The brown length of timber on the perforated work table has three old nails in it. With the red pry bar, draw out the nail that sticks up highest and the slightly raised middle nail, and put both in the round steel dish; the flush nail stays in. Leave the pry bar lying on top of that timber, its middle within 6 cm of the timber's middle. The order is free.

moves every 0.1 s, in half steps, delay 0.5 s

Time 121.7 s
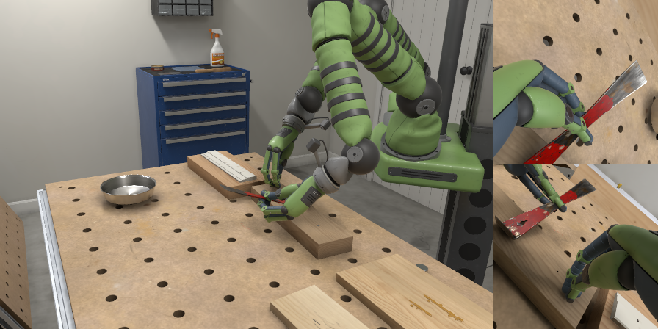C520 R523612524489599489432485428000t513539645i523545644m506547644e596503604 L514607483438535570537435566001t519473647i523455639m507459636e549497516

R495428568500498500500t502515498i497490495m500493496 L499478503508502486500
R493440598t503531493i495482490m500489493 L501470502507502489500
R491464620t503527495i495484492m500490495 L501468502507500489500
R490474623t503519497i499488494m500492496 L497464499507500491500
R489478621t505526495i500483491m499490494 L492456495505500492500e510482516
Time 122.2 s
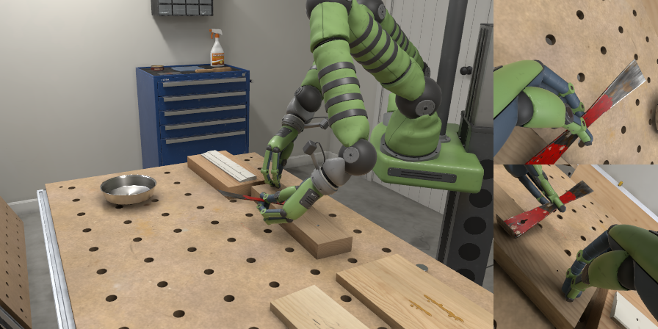C520 R523611526491599491431487428000t514538645i523545644m506546645e592500611 L513608482440536571533430563001t519473647i523455639m507459636e549497518

R491480614t504516498i499489495m499492496 L476450487504502494500
R493482603t503509499i500493497m499494497 L449458476503502497500
R495484591501500497500t503510499m500495498 L421472465
R496488576t501501499i502498499m500498499 L403486461502498499500
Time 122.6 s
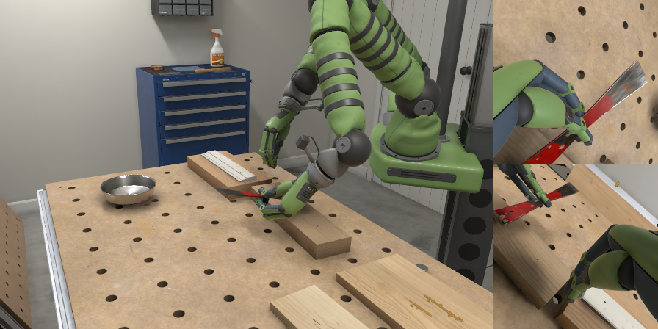C520 R521601541490599490432486428000t512539645i519545644m506546645e593490624 L512604482443537573528425560001t519473647i523455639m507459636e551493520

R497490561t500497500i501501500m499500500 L394494467502492499500e461542504
R499494539 L393498488502484499500e463534522
L395502509500474500500e468522540
Rt500499500i500499500 L393504529500468500500e473512555
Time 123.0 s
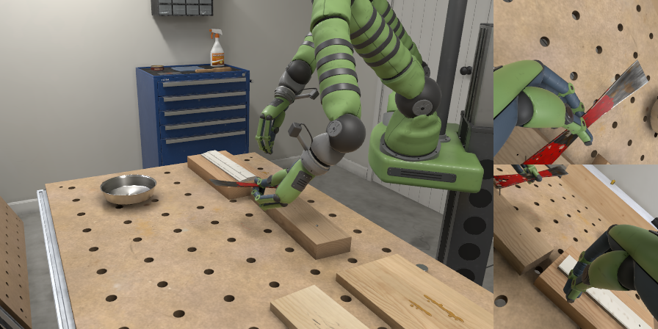C520 R519598558490599490432486428000t513539645i522545644m506546644e593485633 L509597480444537574526423558001t519473647i523455639m507459636e552491522

Rt500500499m501499499 L392506537502464499500e476508562
L393506539502462499500e475510565
L396506541501462497500e475514567
Rt500497500m500499500 L396506541501462497500e475518567
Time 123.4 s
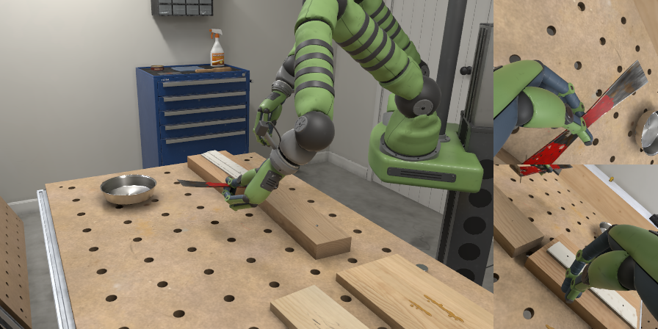C520 R517596569491599491432487428000t514538645i524546644m505547645e591483646 L491596474443537573524422558001t519473647i523455639m507459636e547497522

L396506541501462497500e474524567
L394506541502462499500e473530565
Rt500499499i499499499 L394506541502462499500e472534563
Rt500500499m500499499 L394506541502462499500e472542562
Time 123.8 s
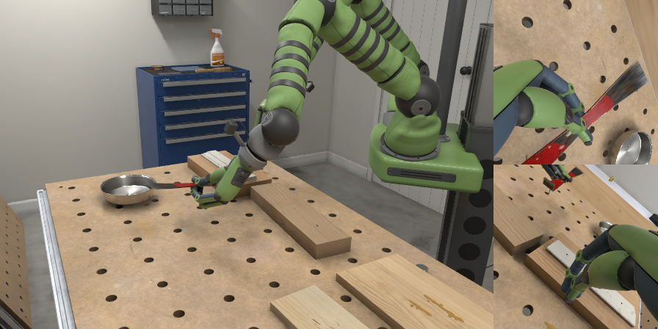C520 R518596570492599491432488428000t514539645i525546645m505547645e590483647 L472597479430536561512421560001t519473647i523455639m507459636e542498532

L392506542502462499500e470550562
L391504540502462499500e468560563
Rt500498500 L392504542504462499500e463574562
L397508538508464497500e463586556
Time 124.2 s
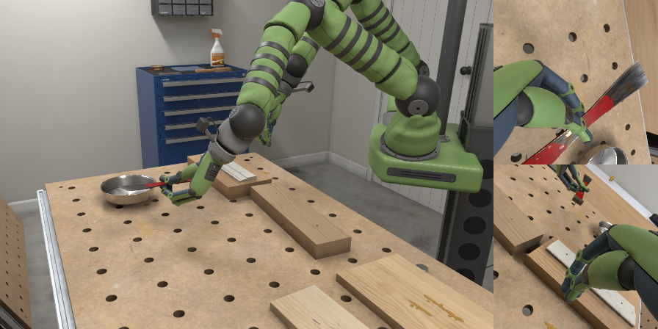C520 R518596570492599491432488428000t514537645i525545645m505547645e590484647 L450599485418537543496421561001t519473647i523455639m507459636e537503545

L407514536513468495500
Rt500500499i499498499m500498499 L434522524523476492500
R504498500 L463528516531484491500
L488528507539492490500
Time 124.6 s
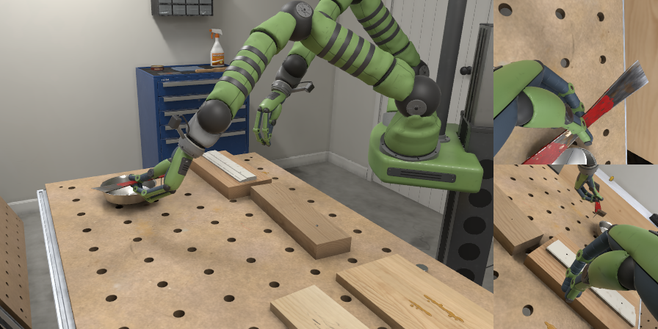C520 R518596570492599491432488428000t514539645i524546644m505547645e590484647 L431600490411537524482420557001t519473647i523455639m507459636e532512556

Rt500498500 L500528504541496489500
Ri500498500m500498500 L503524503541500489500
L506524504541500489500
Rt500500499i500498499 L507524506541500489500
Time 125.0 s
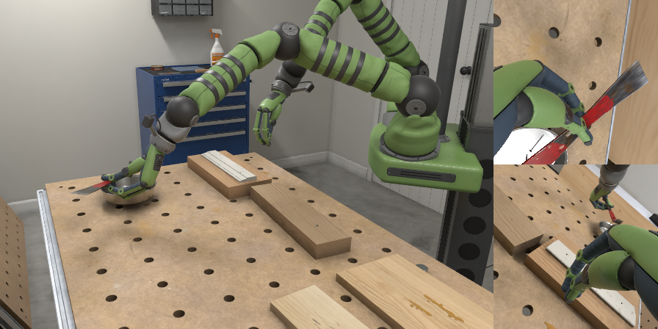C520 R517596570492599491432488428000t514538645i524546644m505547644e590484647 L417603495409539513471417548001t519473647i523455639m507459636e528523561

Rt500500499m500499499 L505522507539500490500
Ri499499499 L505514507529502492500
Rt500498500i499499500
hold
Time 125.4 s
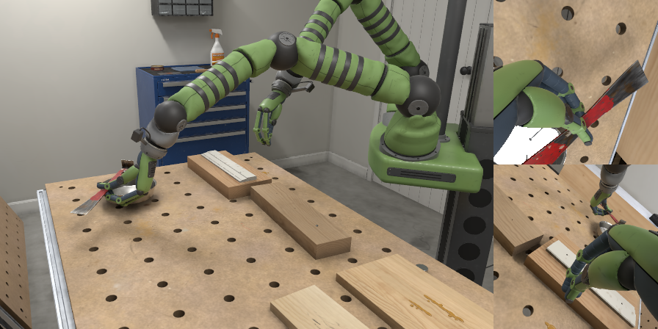C520 R518596569492599491432488428000t514537645i524546645m505546645e590483647 L415609496411541519464410525001t519473647i523455639m507459636e525529549

Rt500499499
Ri499498499m500498499
hold
Ri500499499
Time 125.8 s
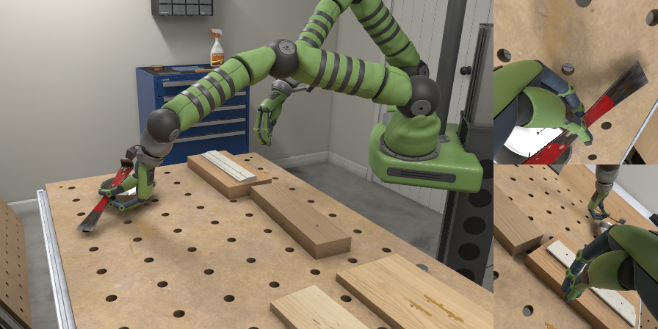C520 R518596569492599491432488428000t514538645i524546644m505547645e590483647 L415613498413542527459409507001t519473647i523455639m507459636e525532542

hold
hold
Rt499498500
hold
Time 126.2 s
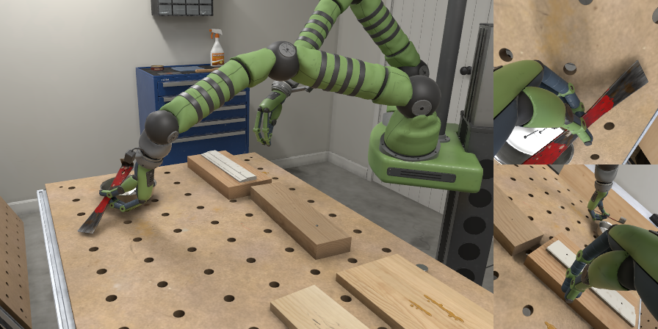C520 R518596569492599491432488428000t514538645i524546645m505547645e590483647 L416613498414542529458409506001t519473647i523455639m507459636e525533540

Ri499498499 L505492502
Rt500500499i499497499 L507492502
Rt500501499
hold
Rt500499500i499498500
hold
Ri499498499
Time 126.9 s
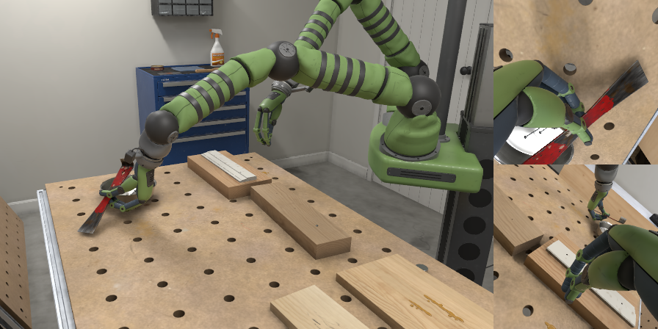C520 R518596569492599491432488428000t514537645i524546644m505546644e590483647 L416613498414542529458409506001t519473647i523455639m507459636e525532541

hold
hold
Rt500501499
hold
hold
Rt500499499
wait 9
Rt499498499i500499499
hold
hold
Ri499498500m500499500
hold
Rt500498499
hold
Rt500497499
hold
hold
hold
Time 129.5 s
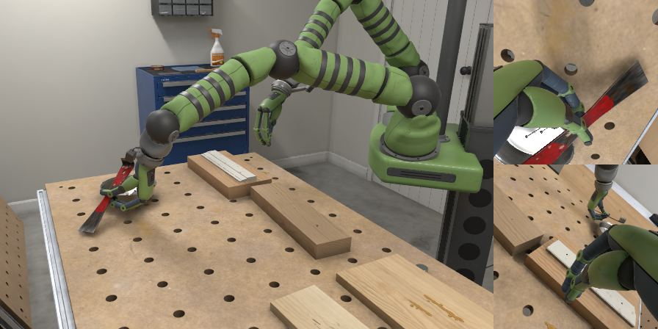C520 R518596569492599491432488428000t514538645i524546645m505547645e590483647 L416613498414542529458409506001t519473647i523455639m507459636e525532541

hold
hold
hold
hold
hold
hold
hold
hold
hold
hold
hold
hold
hold
hold
Rm500498499
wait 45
Rm501498499
hold
hold
hold
hold
Rm499498499
hold
hold
hold
hold
hold
hold
hold
hold
hold
hold
hold
hold
hold
hold
hold
hold
hold
hold
hold
hold
hold
hold
hold
hold
hold
hold
hold
Ri500499499
hold
hold
hold
Ri499498499
hold
hold
hold
hold
hold
hold
hold
hold
hold
Rm501498499
hold
hold
hold
hold
Rm499498499
hold
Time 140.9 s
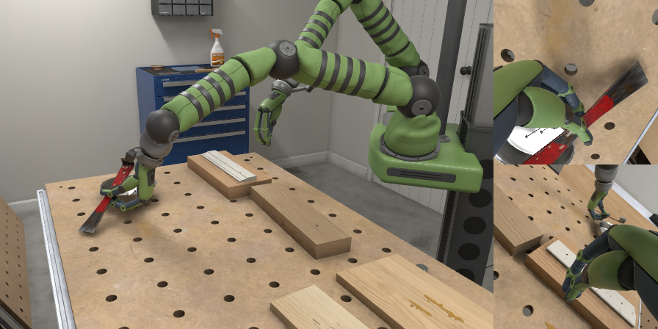C520 R518596569492599491432488428000t514538645i524547645m506547645e590483647 L416613498414542529458409506001t519473647i523455639m507459636e525532541

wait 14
Ri500498500
hold
hold
Rt499496499i500499499
hold
Ri499499499
Rt499497499
Ri499498499
hold
hold
hold
hold
hold
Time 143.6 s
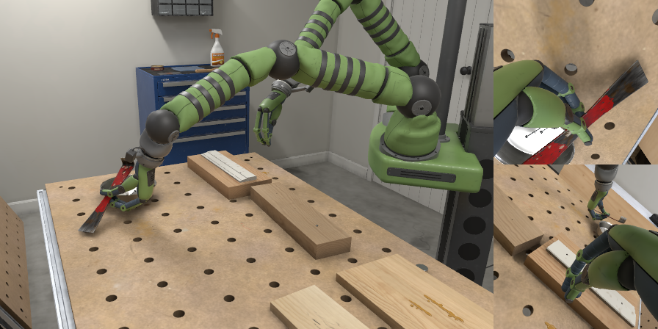C520 R518596569492599491432488428000t515539645i524547645m506547645e590483647 L416613498414542529458409506001t519473647i523455639m507459636e525532541

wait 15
Ri499498499
hold
hold
hold
hold
hold
hold
hold
hold
hold
hold
hold
hold
hold
hold
Rt500497498
hold
Rt500496498m500499499
Rt499494499i500498500
hold
hold
Rt499496499i499498499
hold
Ri499498499
hold
hold
hold
hold
hold
hold
hold
hold
hold
Rm500498500
hold
Rm500498499 L503492501498500501500
L503474503486502497500e501494525
L504450505472504493500e501486549
L511432507462504489500
L522426507458502485500
L551432505461498480500
L578440503466494478500
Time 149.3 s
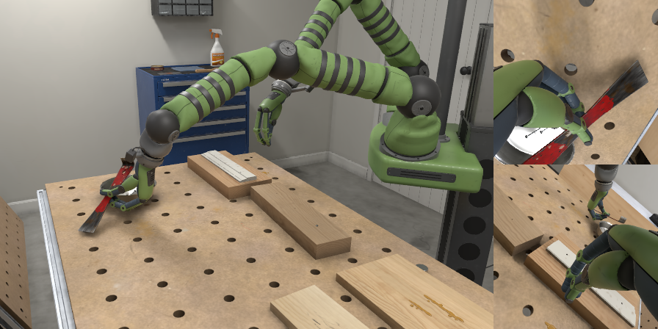C520 R518596569492599491432488428000t514538645i524546645m506546645e590483647 L416612498414542528458409506001t519473647i523455639m507459636e525532541

L608458503478488476500e527452590
L625474503488482474500
L636486503495480474500
L637490503497478475500
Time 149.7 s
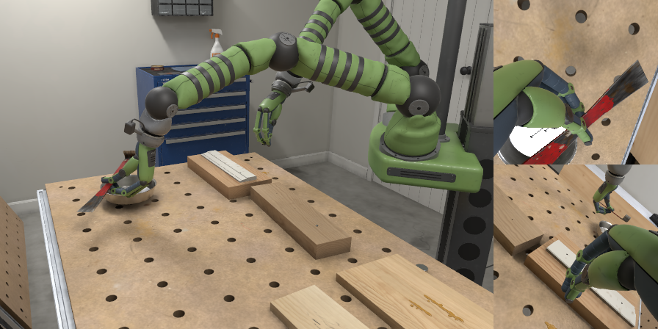C520 R518596569492599491432488428000t514538645i524546645m506546645e590483647 L419602498418554519451417528001t519473647i523455639m507459636e526526554

Ri499497499 L637492503498478477500
L637492503500478477500e531472555
L637492503499478475500
Ri499498499 L637492503499478475500
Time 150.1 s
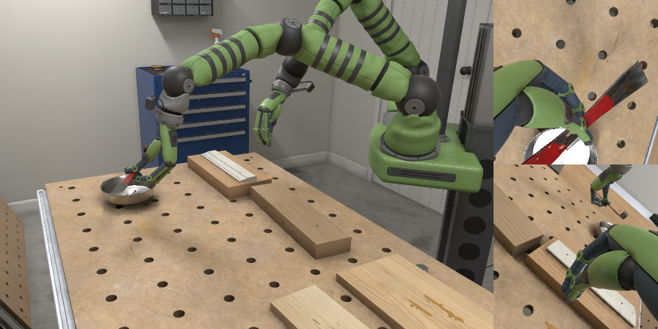C520 R518596569492599491432488428000t514538645i524546645m506546645e590483646 L438597498426567506438428531001t519473647i523455639m507459636e531517568

L637494503499478475500
L637494503499478475500
L637494503499478475500e522494543
L636492503497478475500e525484533
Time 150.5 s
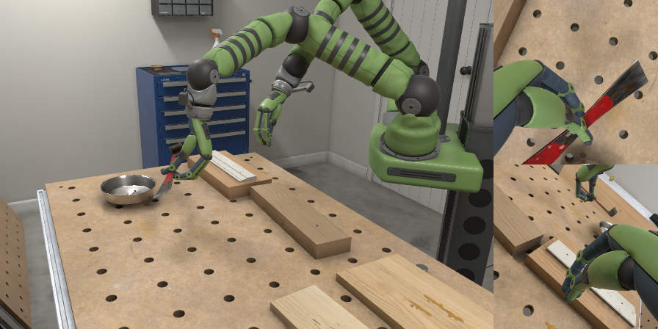C520 R518596569492599491432488428000t514538645i524546645m506546645e590484647 L461596498435576497426437523001t519473647i523455639m507459636e537510578

L636494503497478475500e528474524
Rt500497498 L635494502499478475500
L637494501499478475500
Rt500496498 L635496502499480475500e524476508
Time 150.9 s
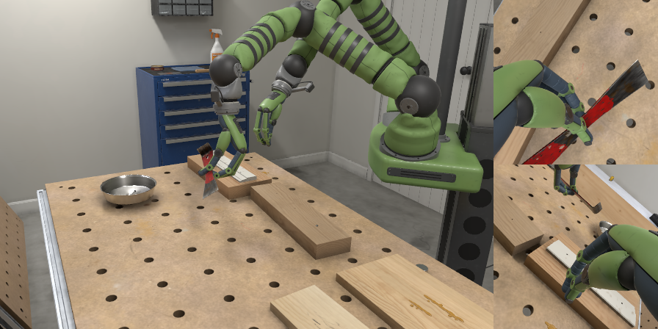C520 R518596569492599491432488428000t514538645i524546645m506546645e590484647 L482596497445583490417447515001t519473647i523455639m507459636e541507584

Rt499494498i500498499 L627508502500480477500e519480506
L614524503499482479500e507492502
L586546502498486484500
Ri499498499 L556562503498492490500
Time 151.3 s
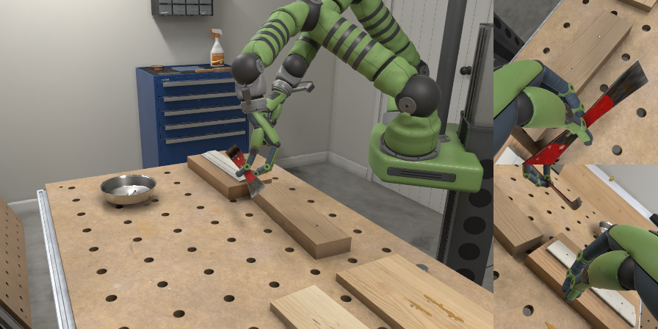C520 R518596569492599491432488428000t514539645i524546645m506547645e590483646 L508595497461590482408461503001t519473647i523455639m507459636e547503590

L528566500500496494500
L513560501
L504538500
hold
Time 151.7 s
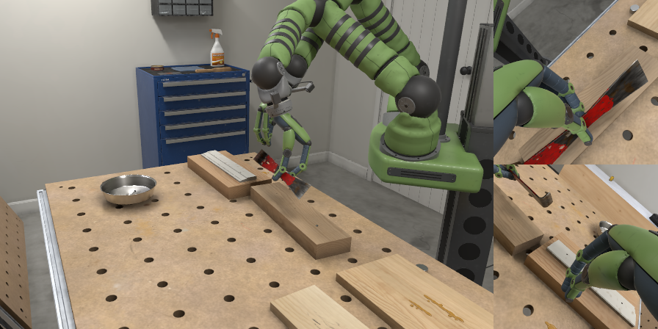C520 R518596569492599491432488428000t514539645i524547645m506547645e590484647 L526598497473594478405471494001t519473647i523455639m507459636e549500590

R503498503 L503502501
hold
Rm500499499
hold
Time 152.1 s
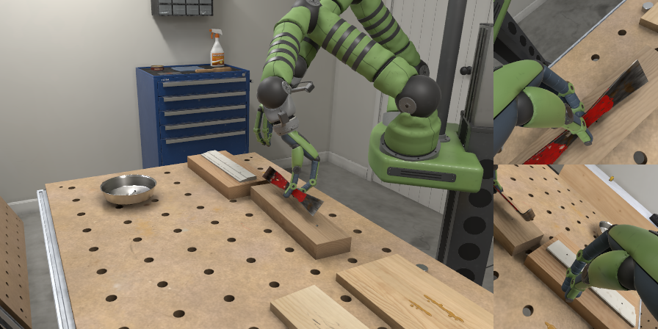C520 R518596569492599491432488428000t514539645i524547645m506547645e590483646 L531609497477595477404475492001t519473647i523455639m507459636e545505590

hold
Rm500498500
hold
L503498501
Rt499493498i500498499 L503504501
L503508501
L503512501
Rm500499499 L503512501
L503512501
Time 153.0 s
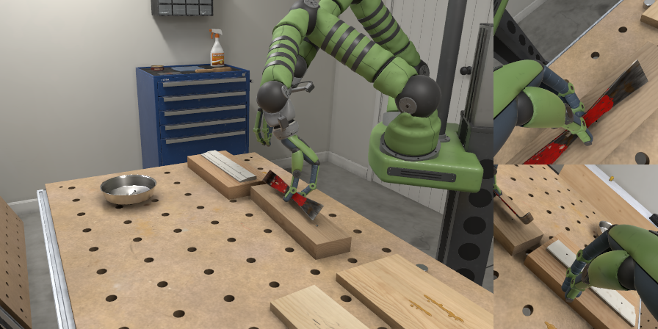C520 R518596570492599491432488428000t514539645i524547645m506547645e590483647 L531610497477595477404475492001t519473647i523455639m507459636e544506589

L503510501
L503510501
L503496501
Li497509494m498507493
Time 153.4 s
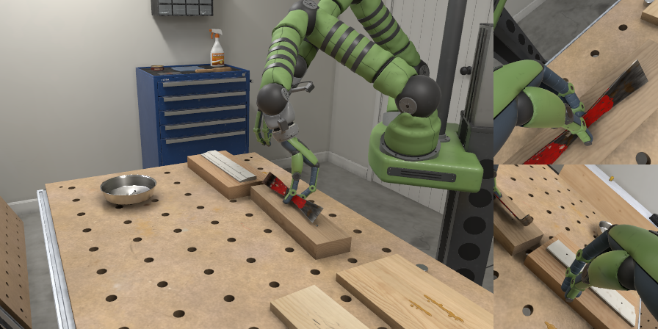C520 R518596570492599491432488428000t515539645i525547645m506547645e590483647 L531612497477595478404475492001t519473647i523455639m507459636e543507589

Li496514492m498510491
Lm498513490
Li497514492m499513490
hold
